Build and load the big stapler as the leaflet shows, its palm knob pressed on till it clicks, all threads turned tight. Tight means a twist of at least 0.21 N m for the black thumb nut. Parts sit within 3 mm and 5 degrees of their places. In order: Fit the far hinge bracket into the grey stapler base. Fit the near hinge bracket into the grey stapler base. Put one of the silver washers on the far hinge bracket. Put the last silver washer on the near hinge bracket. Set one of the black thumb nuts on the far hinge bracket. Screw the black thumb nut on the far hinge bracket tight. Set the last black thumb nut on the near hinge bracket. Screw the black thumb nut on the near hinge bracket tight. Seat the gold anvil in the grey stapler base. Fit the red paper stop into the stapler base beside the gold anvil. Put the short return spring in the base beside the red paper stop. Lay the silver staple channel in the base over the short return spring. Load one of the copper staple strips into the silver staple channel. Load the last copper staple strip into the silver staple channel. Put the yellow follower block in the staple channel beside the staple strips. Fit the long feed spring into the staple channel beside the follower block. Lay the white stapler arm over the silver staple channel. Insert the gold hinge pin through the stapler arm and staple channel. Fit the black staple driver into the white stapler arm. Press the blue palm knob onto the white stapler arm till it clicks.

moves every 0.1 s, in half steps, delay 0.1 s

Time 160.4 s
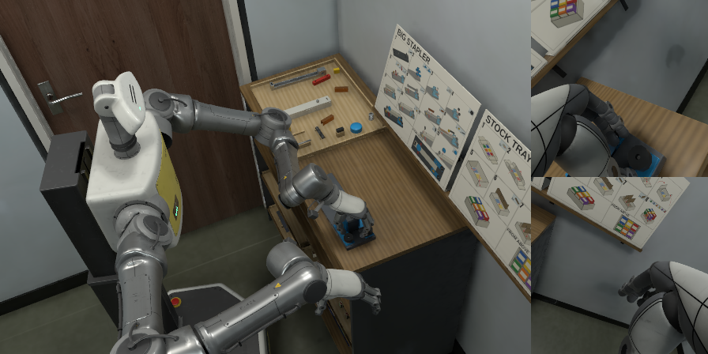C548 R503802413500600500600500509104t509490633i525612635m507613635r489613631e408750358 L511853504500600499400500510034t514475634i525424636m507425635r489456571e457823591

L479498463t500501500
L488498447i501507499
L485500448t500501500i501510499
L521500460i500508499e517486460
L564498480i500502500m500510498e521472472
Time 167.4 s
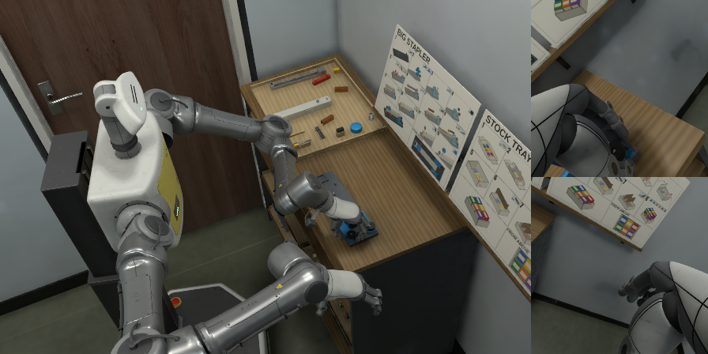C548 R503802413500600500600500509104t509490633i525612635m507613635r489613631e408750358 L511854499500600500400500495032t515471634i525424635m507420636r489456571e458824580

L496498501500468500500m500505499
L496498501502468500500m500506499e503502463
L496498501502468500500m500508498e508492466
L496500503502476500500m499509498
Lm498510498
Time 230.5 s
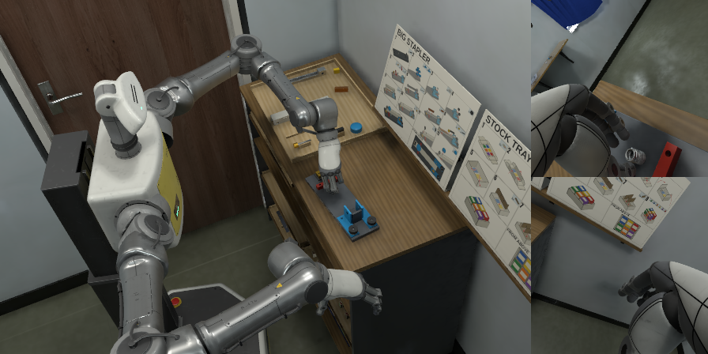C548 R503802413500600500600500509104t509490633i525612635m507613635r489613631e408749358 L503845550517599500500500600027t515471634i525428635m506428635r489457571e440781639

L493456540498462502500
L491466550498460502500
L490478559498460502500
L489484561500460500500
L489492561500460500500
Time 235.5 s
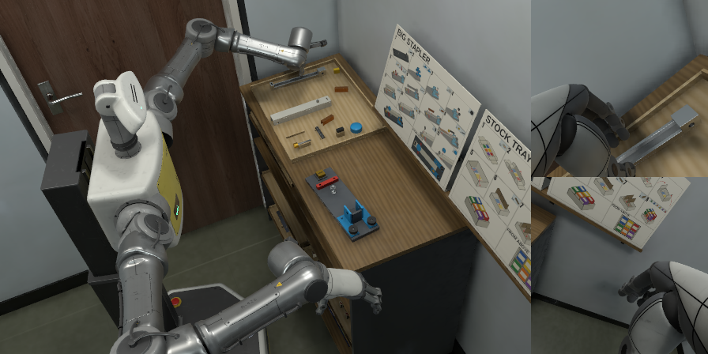C548 R503802413500600500600500509104t509490633i525612635m507613635r489613631e408750358 L482849697500600500530500405027t515471634i525428635m506428635r489457571e403778659

hold
hold
L498498498
Lt500501500i500498500m501498500
L501500504t499503500i500496500m501496500
L506504513
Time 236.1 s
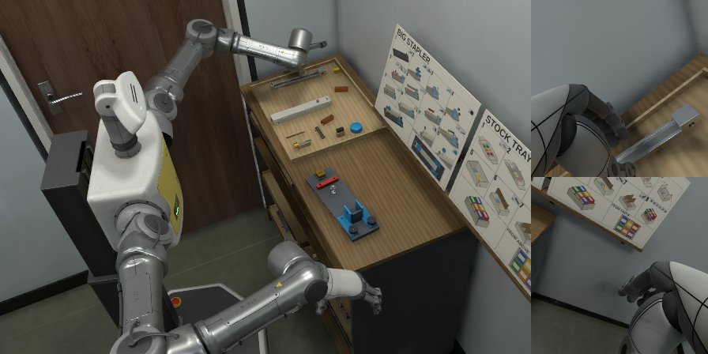C548 R503802413500600500600500509104t509490633i525612635m507613635r489613631e408750358 L482849697500600500530500405030t515473634i525426635m507426635r489457571e403778659

L509514517m500498500
L509526517500498500500
L506532513
L501534506
L498530500
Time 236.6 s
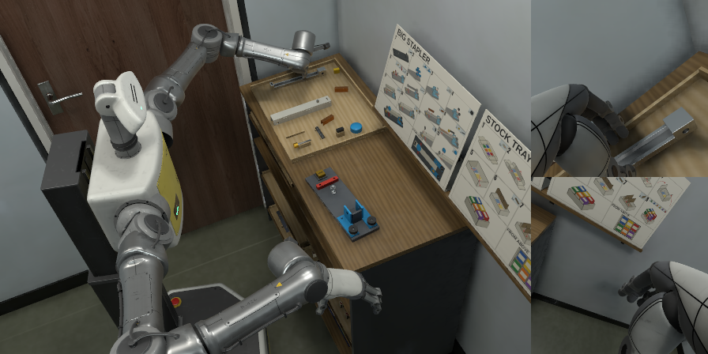C548 R503802413500600500600500509104t509490633i525612635m507613635r489613631e408750358 L485856701500600500531500405034t515474634i525424635m507424635r489457571e407783657

L498524498
L498514498
hold
hold
L498504500
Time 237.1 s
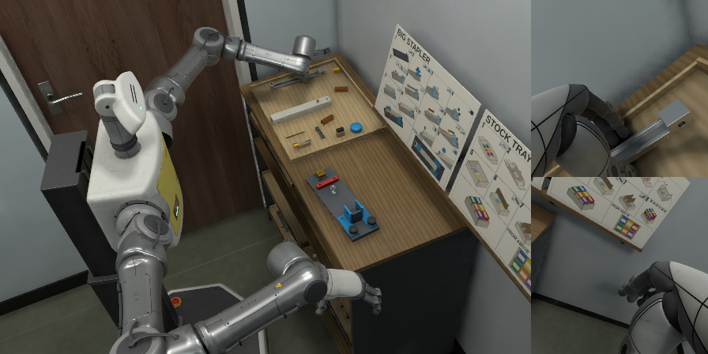C548 R503802413500600500600500509104t509490633i525612635m507613635r489613631e408750358 L485859701500600501531501405034t515474634i525424635m507424635r489457571e407785657

Li500499500
Lt500497500i500503500m500503500
Lt501496500i500504500m500504500
Li500504500m500505500
Lt500497500i500504500m500504500
Li500504500m500505500
Lt501496500i500504500m500505500
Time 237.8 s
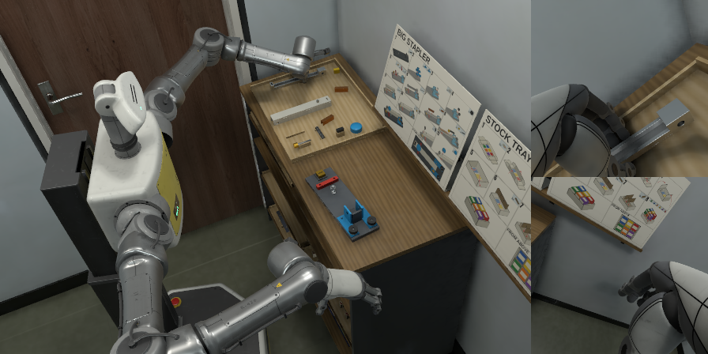C548 R503802413500600500600500509104t509490633i525612635m507613635r489613631e408750358 L485859700500600500530500405025t515471634i525429635m507430635r489457571e407785657

Lt501496500i500504500m500505500
Lt501495500i500504500m500505500
Lt500499500i500504500m500499500
Li500505500
Lt501490498i500503499m499505498
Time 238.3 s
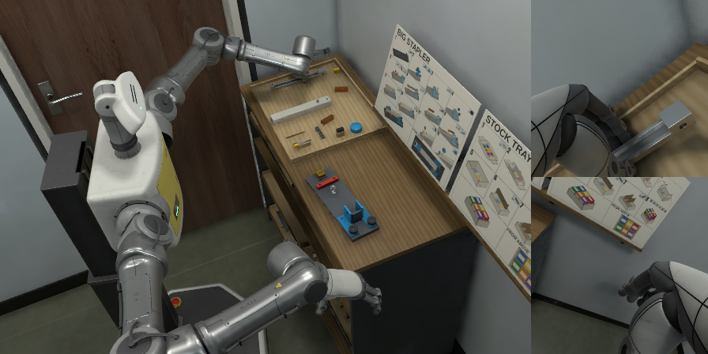C548 R503802413500600500600500509104t509490633i525612635m507613635r489613631e408750358 L485859701500600500531500405021t515471635i526435636m507433636r489457571e407785657

Lt503476493i498509497m499512496r500499497
Lt504464486i497514494m499517493r500500497
Lt504463485i497515494m499517492r500500497
Lt504464485i498516493r500500497
Lt504464485r500500497
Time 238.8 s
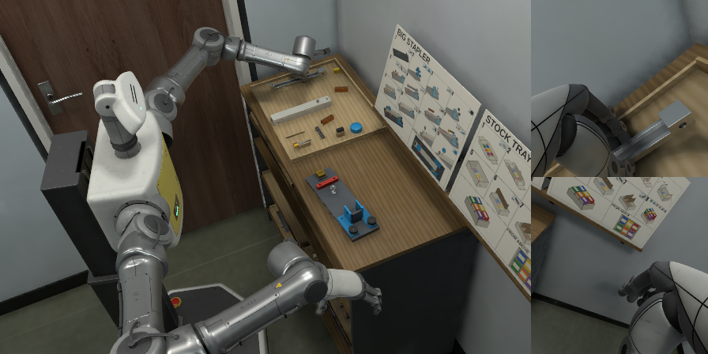C548 R503802413500600500600500509104t509490633i525612635m507613635r489613631e408750358 L485859700500600500530500405017t515468634i525435635m506435635r489456568e407785657

Lt504464485r500500497
Lt504465485r500499497
Lt504465485m499518491r500499497
L498486500t504465486r500499497
L498464500t504465486r500499498
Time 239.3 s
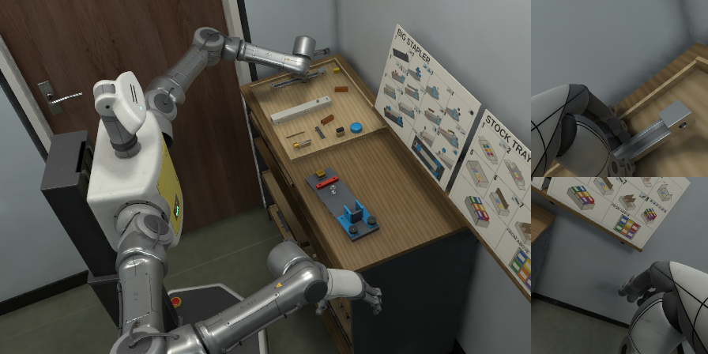C548 R503802413500600500600500509104t509490633i525612635m507613635r489613631e408750358 L485859700500600500530500405017t515468634i526435635m505435635r489455563e407785657

L500434490500506500500t504465485
L501410471500514500500t503465485r500498499
L505410446500522500500t503465485
L509428417500526500500t503465485
L514456396498528500500t503465485i497517493
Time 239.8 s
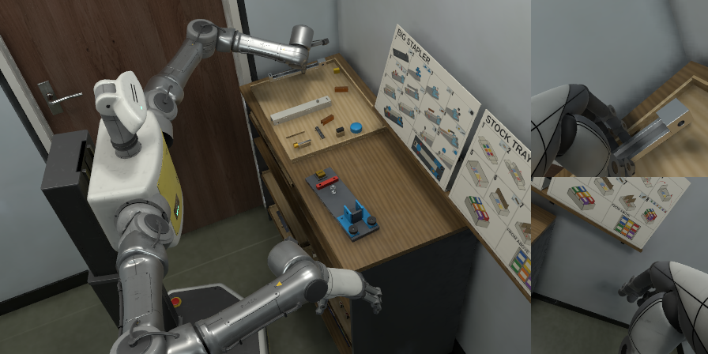C548 R503802413500600500600500509104t509490633i525612635m507613635r489613631e408750358 L486842693500600500520500402017t515468634i526435635m504436635r489453560e402775659

Re506502501 L516478387498530500500t503465485e498484500
L518492385498530500500t503465485e506494499
L516496383498528500500t503465485e515500495
L515498381498528500500t502465485
L517498381498530500500t502465485
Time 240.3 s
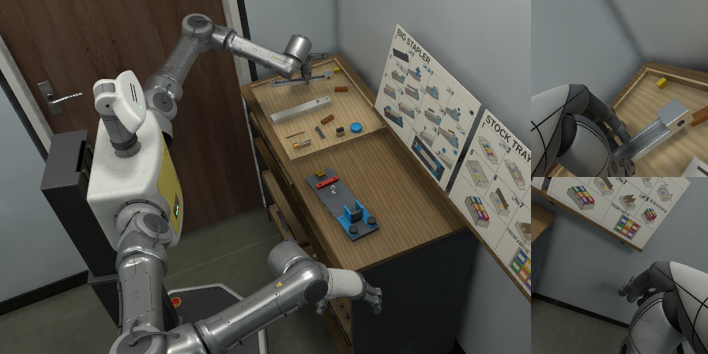C548 R503802413500600500600500509104t509490633i525612635m507613635r489613631e408749358 L490838665500600500495500400017t515468634i526435635m504436635r489453560e402773659

L517500381498530500500t502465485
L517500381498528500500t502465485
L516498383498528500500t502465485
L516498383498528500500t502465485e546518484
L516498383498528500500t502465486
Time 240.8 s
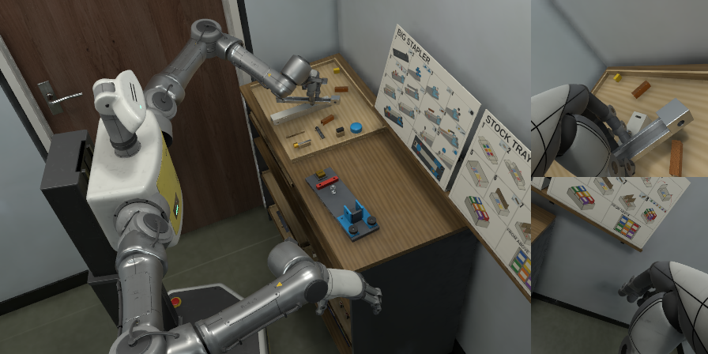C548 R503802413500600500600500509104t509490633i525612635m507613635r489613631e408749358 L495838635500600500469500405017t515468634i526435635m504436635r489453560e411778656

L516498385500528502500t501465486
L516496385500530500500t501465486
L516498385498530500500t501465485
L516498385498528500500t501465485e564522462
L516498385498528500500t501465486
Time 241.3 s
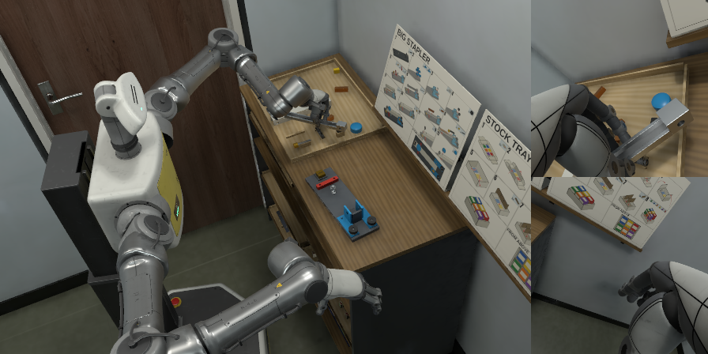C548 R503802413500600500600500509104t509490633i525612635m507613635r489613631e408750358 L500838602500600500444500417017t515468634i526435635m504436635r489453560e427785648

L514498386500528500500t501465486
L514500386498528500500t501465486
L516498385498528500500t500465486e569498445
L516498385498530500500t500465486e569486441
L516496387500530500500t500465486m501518491e566490437
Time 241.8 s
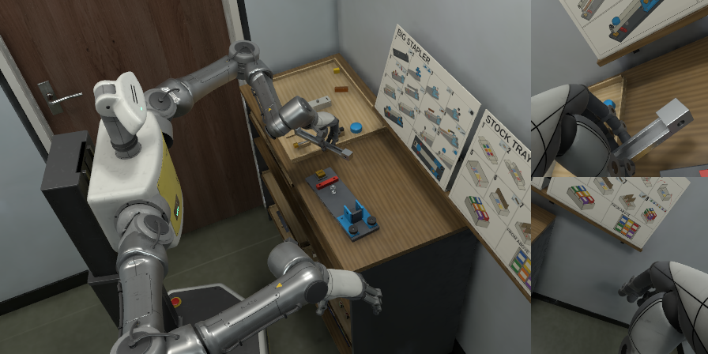C548 R503802413500600500600500509104t509490633i525612635m507613635r489613631e408749358 L503838575499600500427500432017t515468634i526435635m504436635r489453560e444787635

L514498388498528500500t500465485e561506432
L514498388498528500500t500465486e557508431
L515498390498528498500t500465486e552508430
L512502410500524498500t500465486
L507508438500516498500t500465486
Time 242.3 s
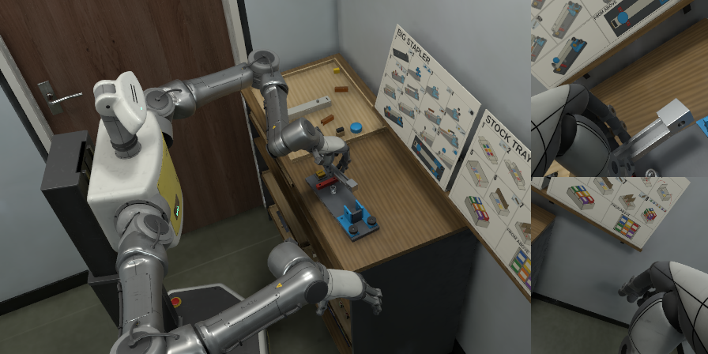C548 R503802413500600500600500509104t509490633i525612635m507613635r489613631e408749358 L508838546499600501412500452017t515468634i526435635m505436635r489453560e458789617

L503516469498508500500t499465486
L498518490t499465486
L496514503t499465486
L496506503t499465486
Lt499465486
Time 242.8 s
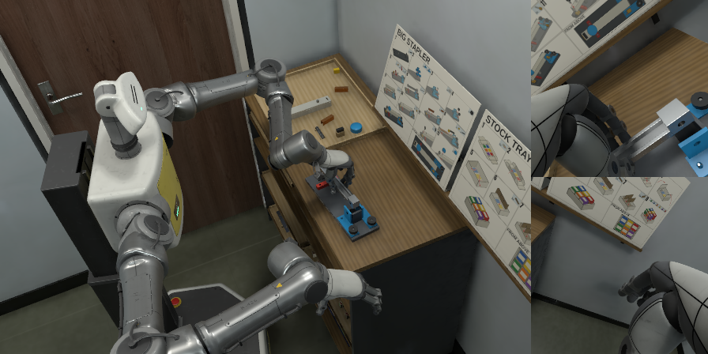C548 R503802413500600500600500509104t509490633i525612635m507613635r489613631e408749358 L509842540499600500410499457017t515468634i526435635m505436635r489453560e459792614

Lt499465486
Lt499465486
Lt499465486e498516498
Lt499465486e493544493
Lt498465486e488568488
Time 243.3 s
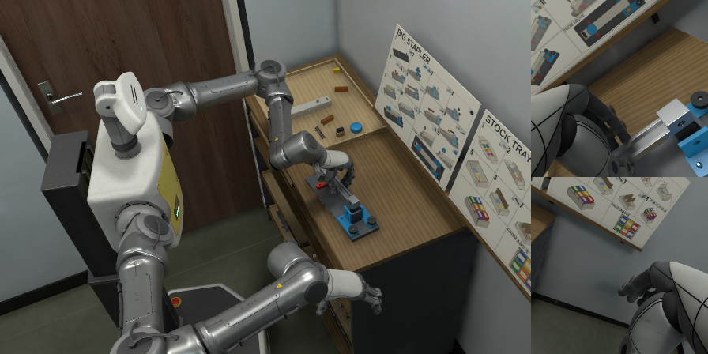C548 R503802413500600500600500509104t509490633i525612635m507613635r489613631e408749358 L509842540499600500410499457017t515468634i526435635m505436635r489453560e458795614

Lt498465486e485578482
Lt498465486e487562484
Lt498465486
Lt498465485
Lt498465485
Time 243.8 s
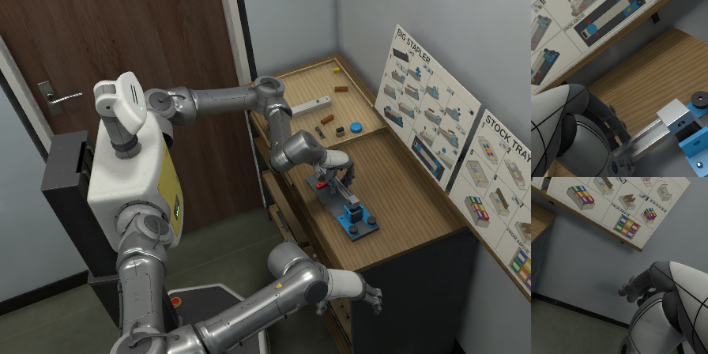C548 R503802413500600500600500509104t509490633i525612635m507613635r489613631e408749358 L509842540499600500410499456017t515468634i526435635m505436635r489453560e456807612

Lt498465486
Lt498465486
L498498500502502498500t498465486
L496502501502504498500t497465485e502490502
L496504501502504500500t497465485e505480505
L496508503502502500500t497465485e505480505
L496510503t497465486e503488504
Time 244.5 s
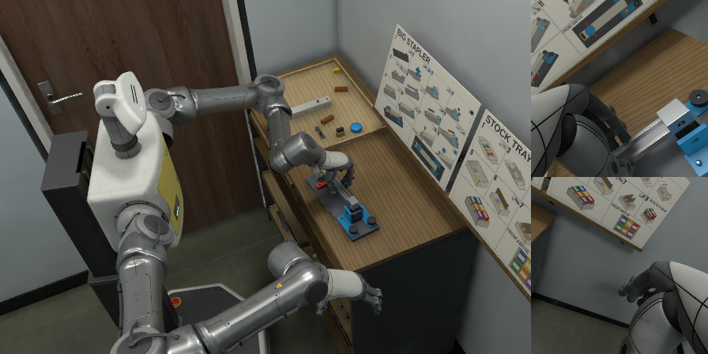C548 R503802413500600500600500509104t509490633i525612635m507613635r489613631e408749358 L508843540500600502409500458017t515468634i526435635m505436635r489453560e456804613

L498508502t497465486i497518493
L498508502t497465485
L498510502t497465485
L498510502t497465486
L496510503t497465486
